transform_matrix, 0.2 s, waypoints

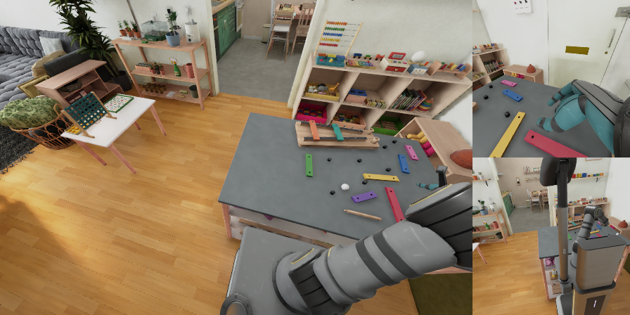R 447 -414 152, 69 3 -72, 3 -100 -2, 18, tips 13 18 104, 12 61 105, 6 36 62. Base. Head 15 52. Camera 12 178 660, 59 16 -79, 26 -97 0
matrix: 0.721 0.025 0.692 0.447 0.006 -1.000 0.031 -0.414 0.693 -0.018 -0.721 0.152; gripper: 0.018; thumb: 0.013 0.018 0.104; index: 0.012 0.061 0.105; middle: 0.006 0.036 0.062
base: 0.000 0.000 0.000
head: 0.263 0.908

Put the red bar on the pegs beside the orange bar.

matrix: 0.760 0.003 0.650 0.419 0.000 -1.000 0.005 -0.413 0.650 -0.004 -0.760 0.146; middle: 0.006 0.037 0.061
head: 0.261 0.908
